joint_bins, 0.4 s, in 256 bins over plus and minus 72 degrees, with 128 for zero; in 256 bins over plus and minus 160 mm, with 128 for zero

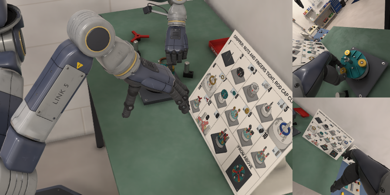R joints 90 71 -50 118 77 -99 15, 376 -381 326, 0 0 -100, 100 0 0, 96, tips 15 -12 123, 21 106 124, 4 106 125, -13 107 122, -28 104 102. L joints 13 72 -82 30 111 -83 -99, 578 80 82, 0 0 -100, 36 93 0, 9, tips 16 -30 124, 15 -64 125, 7 -44 63, -10 -42 56, -22 -41 51. Torso joints 657. Base. Camera 199 -973 865, 20 74 -64, 96 -28 -2

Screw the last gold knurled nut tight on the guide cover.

128 128 128 128 128 128 128 255 128 128 128 128 128 128 128 128 128 128 128 128 128 128 128 127 128 128 126 128 127 126 19 127 141 132 125 114 133 128 128 128 128 128 128 128 128 128 128 128 128 128
